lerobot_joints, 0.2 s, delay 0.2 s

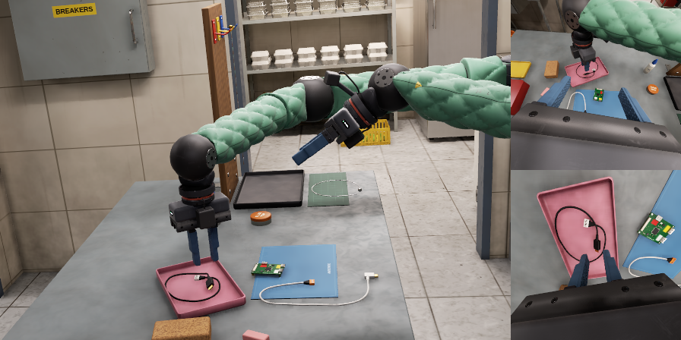R joints 91 48 -91 66 90 -90 130, 959 -506 76, 0 0 -100, -93 37 0, 27. L joints 93 5 -82 92 56 -54 36, 792 -376 266, 52 -64 -57, -83 -54 -14, 89. Torso joints 589. Camera 1669 407 618, -66 -69 -31, -70 71 -8
{"right_j1.pos": 91.1, "right_j2.pos": 47.9, "right_j3.pos": -91.0, "right_j4.pos": 65.8, "right_j5.pos": 90.5, "right_j6.pos": -89.6, "right_j7.pos": 129.5, "right_grip.pos": 24, "left_j1.pos": 93.2, "left_j2.pos": 5.2, "left_j3.pos": -82.5, "left_j4.pos": 92.0, "left_j5.pos": 56.3, "left_j6.pos": -54.2, "left_j7.pos": 36.3, "left_grip.pos": 81, "t1.pos": 589.5}

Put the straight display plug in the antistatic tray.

{"right_j1.pos": 95.9, "right_j2.pos": 50.5, "right_j3.pos": -92.2, "right_j4.pos": 66.8, "right_j5.pos": 92.4, "right_j6.pos": -93.2, "right_j7.pos": 128.5, "right_grip.pos": 46, "left_j1.pos": 93.4, "left_j2.pos": 5.1, "left_j3.pos": -82.4, "left_j4.pos": 91.9, "left_j5.pos": 56.6, "left_j6.pos": -54.3, "left_j7.pos": 36.2, "left_grip.pos": 81, "t1.pos": 586.5}
